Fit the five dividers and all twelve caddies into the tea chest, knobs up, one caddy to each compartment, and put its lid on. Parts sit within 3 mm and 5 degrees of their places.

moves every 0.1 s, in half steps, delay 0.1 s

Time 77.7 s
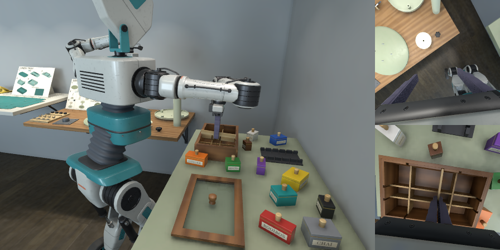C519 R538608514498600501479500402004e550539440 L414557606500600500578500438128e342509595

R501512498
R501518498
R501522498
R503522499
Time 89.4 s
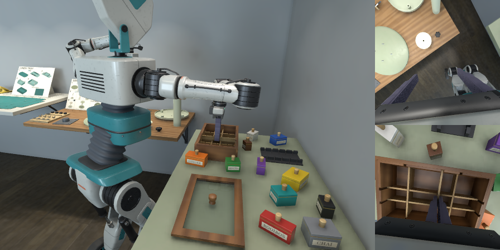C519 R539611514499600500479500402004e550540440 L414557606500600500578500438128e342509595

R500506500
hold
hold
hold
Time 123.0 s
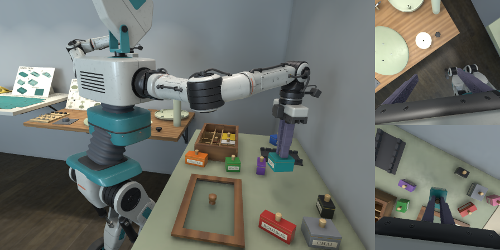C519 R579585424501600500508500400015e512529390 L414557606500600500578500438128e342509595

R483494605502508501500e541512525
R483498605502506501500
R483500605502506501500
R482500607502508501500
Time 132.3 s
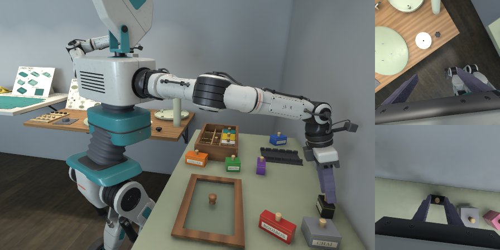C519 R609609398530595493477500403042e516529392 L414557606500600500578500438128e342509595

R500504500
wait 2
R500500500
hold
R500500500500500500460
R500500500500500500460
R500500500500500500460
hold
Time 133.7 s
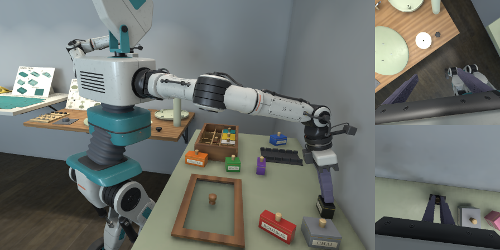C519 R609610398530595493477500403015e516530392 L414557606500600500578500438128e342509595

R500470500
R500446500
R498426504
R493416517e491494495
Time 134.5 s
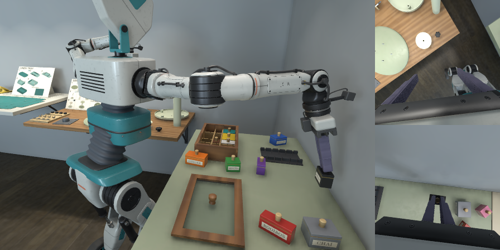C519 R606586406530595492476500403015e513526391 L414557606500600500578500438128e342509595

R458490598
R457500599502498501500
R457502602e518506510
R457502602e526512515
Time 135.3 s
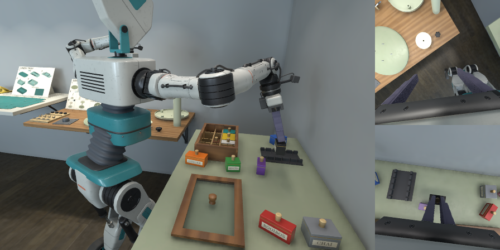C519 R587582449530595493477500403015e520527395 L414557606500600500578500438128e342509595

R458500600
R457500599
R458502600
R458502600500498500500
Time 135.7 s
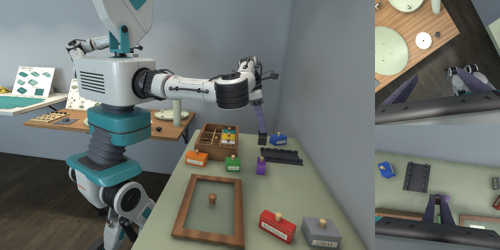C519 R577582471530595493477500403015e533532406 L414557606500600500578500438128e342509595

R457500602
R458498600e552526593
R458500600e543518599
R457500599e535512602
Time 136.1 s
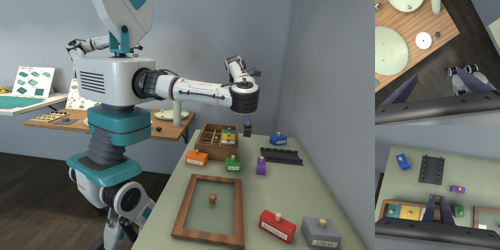C519 R568582493530595493478500402015e546539426 L414556606500600500578500438128e342509595

R457502599502498501500e526496601
R458500600e519478597
R458498600e512466598
R457500599e503456598 Le501496498
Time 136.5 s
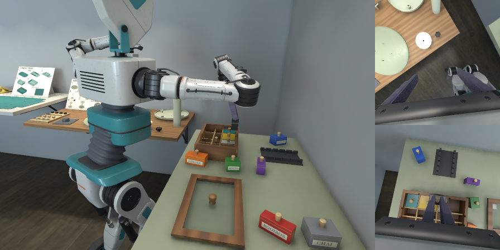C519 R559583516530595493478500402015e552538449 L414557606500600500578500438128e342509595

R457502599e494452597
R460508592e487456589
R467518580502498501500e484464574
R476528555e488488551
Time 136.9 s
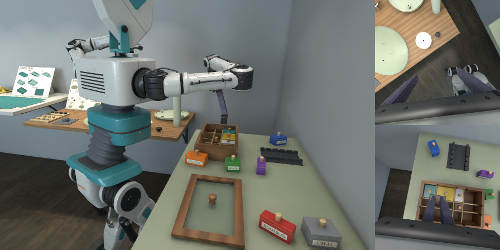C519 R549583537530595493478499402015e551528471 L414557606500600500578500438128e342509595

R488532530
R496528511
hold
hold
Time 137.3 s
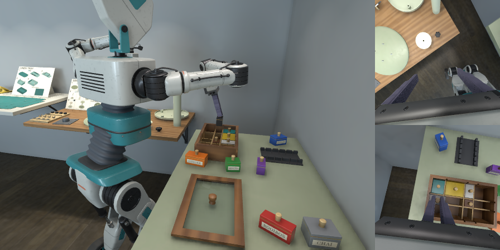C519 R546589545530595493479500402015e549528478 L414557606500600500578500438128e342509595

hold
R497504496
R497510496
R499516497
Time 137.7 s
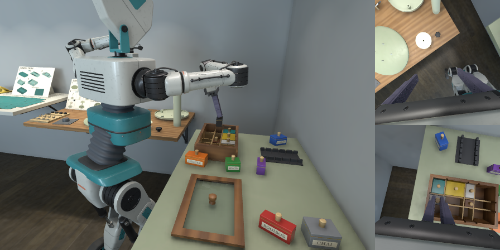C519 R546590545530595494479500402015e549528478 L414557606500600500578500438128e342509595

R499520497
R500522500
R501522503
R501520503
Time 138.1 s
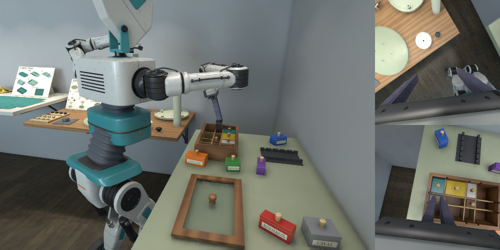C519 R546594545530595494479500402015e549530478 L414557606500600500578500438128e342509595

R499516502
R499516502
R500516500
R500510500
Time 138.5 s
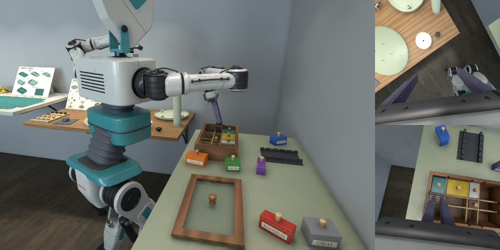C519 R545598545530595494479500402015e549532478 L414557606500600500578500438128e342509595

hold
hold
R500512500
R502522501
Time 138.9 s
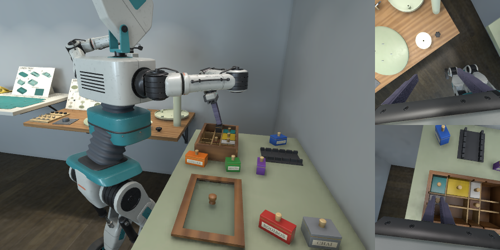C519 R545600545530595494479500402015e549533478 L414557606500600500578500438128e342509595

R502528501501500498500
R500528500
R498524499e501506503
R500520500500500500510e500502500
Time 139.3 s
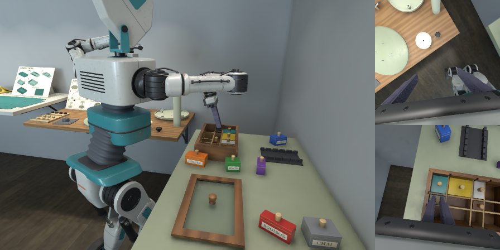C519 R546605545530595494479500402015e549536478 L414557606500600500578500438128e342509595

hold
R500504500
hold
hold
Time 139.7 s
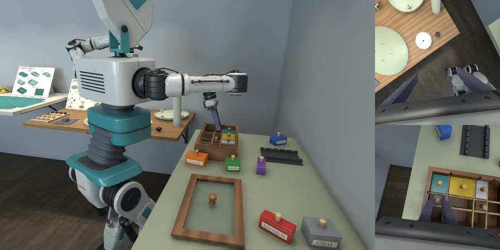C519 R546608545530595494479500402025e549536479 L414557606500600500578500438128e342509595

hold
R500478500
R505456498
R526444494500492500500
R550446491499480497517
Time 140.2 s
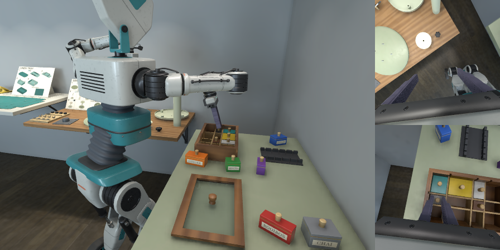C519 R546603545530595494479500402025e550534478 L414557606500600500578500438128e342509595

R578462486498466495500
R596480484499454493500
R603492484500448491500e508496427
R604498485501446489500e505500429
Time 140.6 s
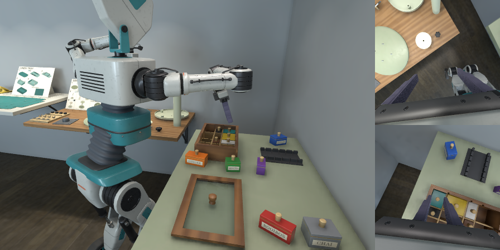C519 R562595542534594501503500400042e552531467 L414557606500600500578500438128e342509595

R607500484503446490500e501504428
R607500484502446492500
R604498485503444490500
R602500485505444491500
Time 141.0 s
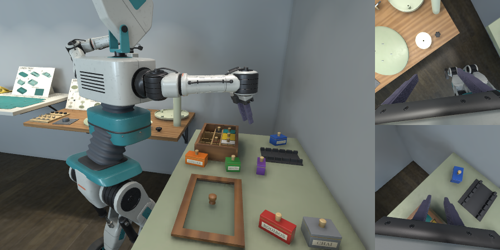C519 R585595539536592518543500410042e552532453 L414557606500600500578500438128e342509595

R603500484507446492500
R600500484507446492500
R592498487507450492500
R579500489506458494500
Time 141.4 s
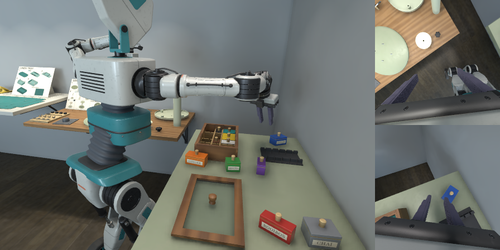C519 R608595536530589535576500435042e551535446 L414557606500600500578500438128e342509595

R559500492504470497500
R542500494504482497500
R520500497
hold
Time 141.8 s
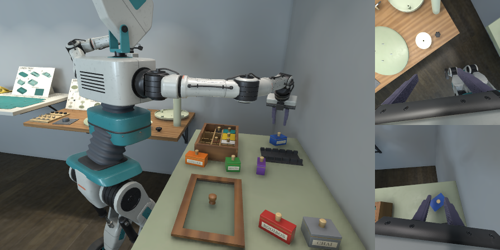C519 R622594533522587545589501455042e552537452 L414557606500600500578500438128e342509595

hold
R502500501
hold
hold
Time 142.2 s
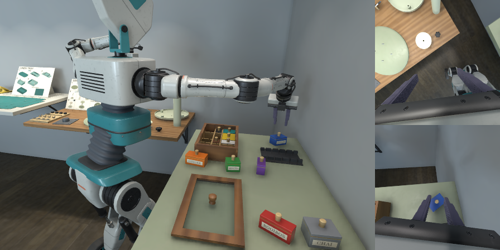C519 R623594533522586545589500455042e552537452 L414557606500600500578500438128e342509595

R500518500
R500538500
R502552501e500514504
R503556499e501514507
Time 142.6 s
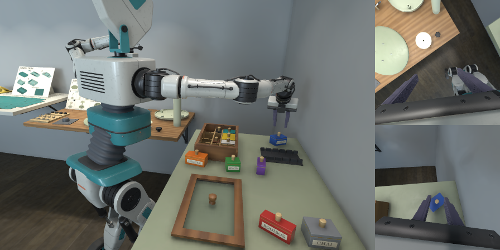C519 R623599533522586545589500455042e552539452 L413557606500600500578500438128e342509595

R501548498
R498534499
R500516500500500500500
hold
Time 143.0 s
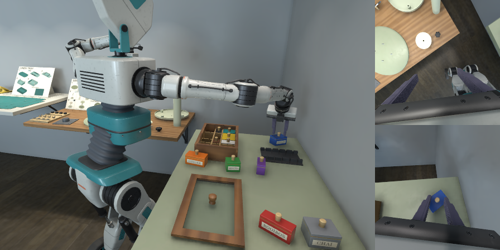C519 R623609533522586545589500455042e552542453 L414557606500600500578500438128e342509595

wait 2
R500500500500500500460
R500500500500500500460
R500500500500500500460
hold
R500500500500500500466
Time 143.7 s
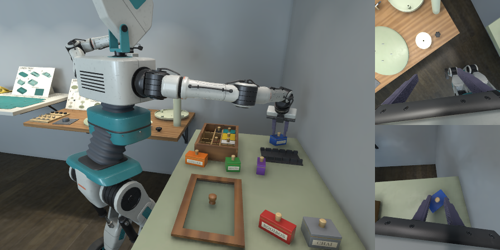C519 R623609533522586545589500455034e552542454 L414557606500600500578500438128e342509595

hold
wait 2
R500490500
R500470500
R498444499
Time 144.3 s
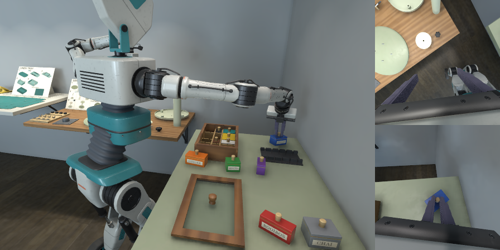C519 R623609533522586545590500455015e552542453 L414557606500600500578500438128e342509595

R496420498
R481410494500492500500
R455412487499482502500
R428430476499474502500e491474438 Le501500498
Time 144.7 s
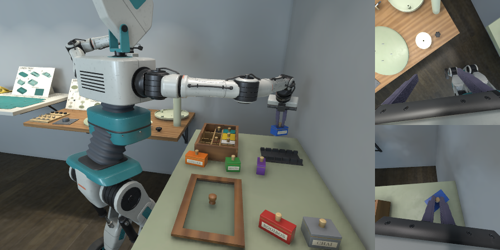C519 R621593533522586545590500457015e552536450 L414557606500600500578500438128e342509595

R408454468500470500500
R395478463502468501500
R392492461501466503500
R390500460499466502500
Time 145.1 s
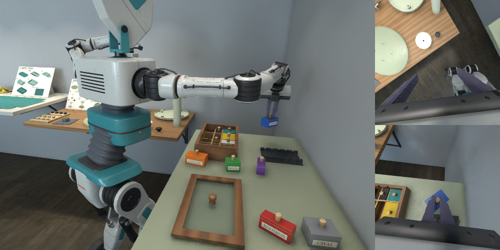C519 R603582526512586549597499477015e549533434 L414557606500600500578500438128e342509594

R389500461499468502500
R389502461501468503500
R387502460501466503500
R388502459499466502500
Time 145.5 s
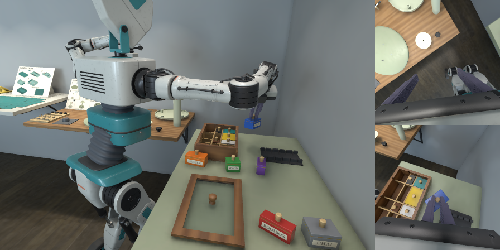C519 R579581517501586550600499501015e542535419 L414557606500600500578500438128e342509594

R388500459499468502500
R390500460499468502500
R388502459500468504500
R388502459500468504500e462510461 Le502500501
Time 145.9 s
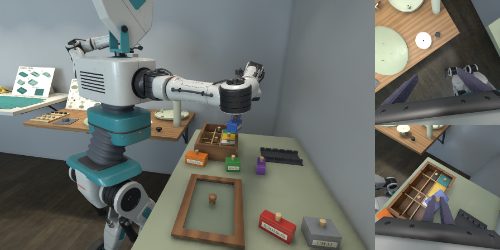C519 R555582508489587549597499524015e533535407 L414557606500600500578500438128e342509594

R391502458499466502500
R398508462499468502500
R409518466501474503500
R434528475501482503500
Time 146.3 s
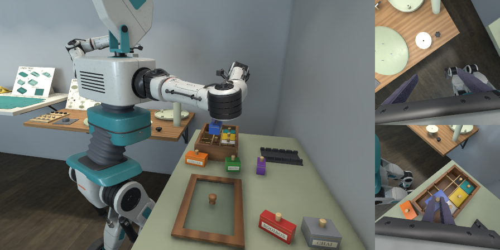C519 R532582499478587544589499546015e525537398 L414557606500600500578500438128e342509595

R465534485499490502500
R487526495
R496512500
R498502499
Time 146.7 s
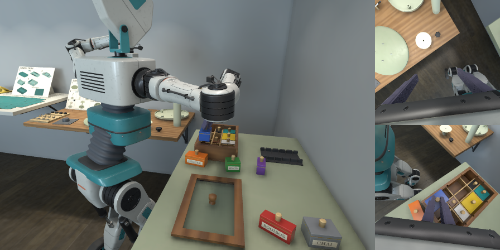C519 R522589495473587542584500554015e520537395 L414557606500600500578500438128e342509595

hold
hold
R503504504
R504512505
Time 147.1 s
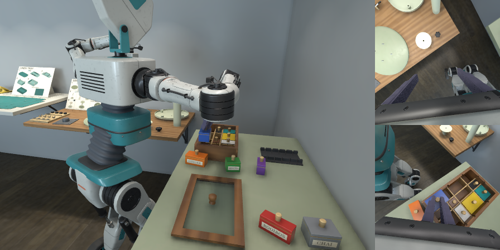C519 R522589495473587542584500554015e520536395 L414557606500600500578500438128e342509595

R503518504
R502520501
R498520499500502500500
R496520498
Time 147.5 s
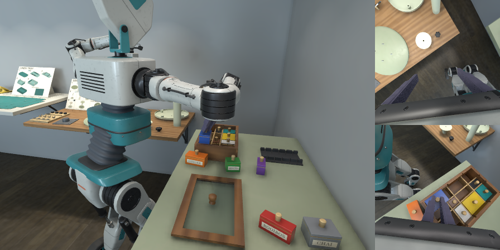C519 R522593496473587542584500554015e521536395 L414557606500600500578500438128e342509595

R496520498
R498516499
R501516498
R500516500
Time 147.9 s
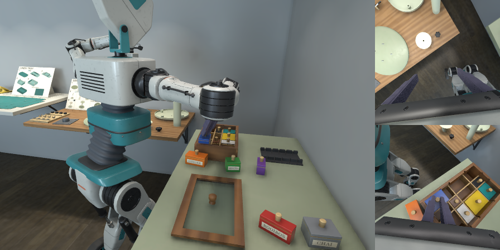C519 R522597496473587542585500553015e520536395 L414557606500600500578500438128e342509595

R500510500
hold
hold
R500510500e503506499
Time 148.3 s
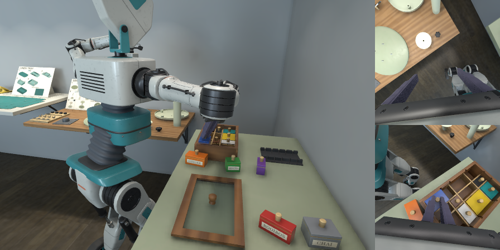C519 R522599496473587542585500553015e520535395 L414557606500600500578500438128e342509595

R500522500e503504499
R502528501e504500500
R500528500e504498500
R500524500e504498500
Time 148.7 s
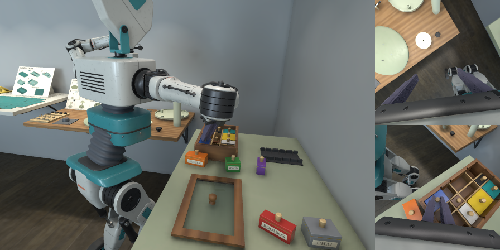C519 R522603496473587542585500553015e521536395 L414556606500600500578500438128e342509595

R500518500500500500510e505498503
R500510500500500500509e504500502
Re500502500
hold
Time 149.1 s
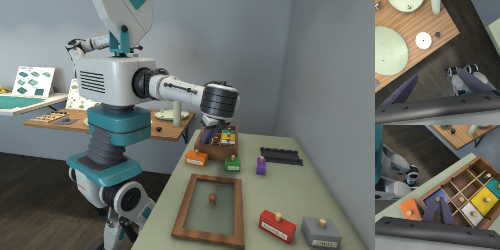C519 R522607496473586542585500553015e522536396 L414557606500600500578500438128e342509595

hold
hold
hold
hold
R500480500
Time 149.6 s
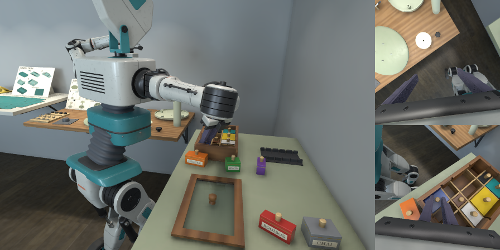C519 R522607496473586542585500553024e521536396 L414557606500600500578500438128e342509595

R502458496
R514448483495506497500
R530450466489514494518
R545466447480526491500
